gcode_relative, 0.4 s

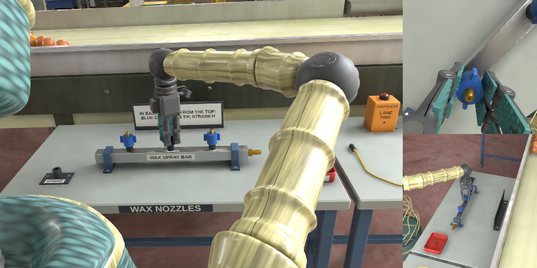R 790 42 101, 0 2 -100, -81 -58 -2, 28. Camera -160 -287 623, 86 21 -46, 21 -98 -5

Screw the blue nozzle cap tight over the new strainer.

G91 G1 X-0.4 Y0.5 Z-0.3 A-0.5 B0.5 C-45.9 S0.0
